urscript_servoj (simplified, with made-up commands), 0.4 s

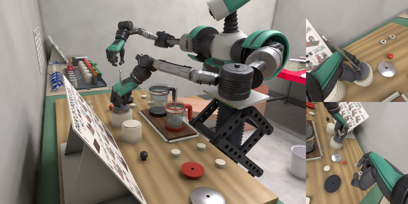R joints 91 74 -67 105 98 -70 -9, 512 -278 224, 0 0 -100, 77 64 0, 11, tips 18 28 107, 17 66 108, 7 43 74, -10 40 66, -21 39 59. L joints 88 30 -83 97 55 -61 72, 568 -34 118, -4 -30 -95, -99 12 0, 8, tips 14 -35 124, 24 -57 125, 6 -59 125, -10 -43 56, -22 -42 51. Torso joints 232. Base. Camera 799 831 466, -38 -85 -36, -92 40 1
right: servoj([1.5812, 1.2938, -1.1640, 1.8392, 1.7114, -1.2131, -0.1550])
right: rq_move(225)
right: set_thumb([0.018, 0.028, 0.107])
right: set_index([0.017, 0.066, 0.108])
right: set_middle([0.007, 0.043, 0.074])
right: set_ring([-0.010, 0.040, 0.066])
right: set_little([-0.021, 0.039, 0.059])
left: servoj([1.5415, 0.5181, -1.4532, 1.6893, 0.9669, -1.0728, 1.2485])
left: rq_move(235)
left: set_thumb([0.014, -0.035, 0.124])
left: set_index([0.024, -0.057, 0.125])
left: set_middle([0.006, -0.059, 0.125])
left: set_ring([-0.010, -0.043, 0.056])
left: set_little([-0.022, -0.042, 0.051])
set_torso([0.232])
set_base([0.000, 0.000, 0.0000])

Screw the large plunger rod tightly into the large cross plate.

right: rq_move(224)
right: set_thumb([0.017, 0.028, 0.106])
right: set_index([0.018, 0.066, 0.107])
left: servoj([1.5191, 0.2295, -1.4486, 1.5902, 0.6793, -1.7214, 2.1161])
left: rq_move(255)
left: set_thumb([0.016, -0.046, 0.121])
left: set_index([0.022, -0.051, 0.123])
left: set_middle([0.006, -0.054, 0.123])
left: set_ring([-0.010, -0.042, 0.056])
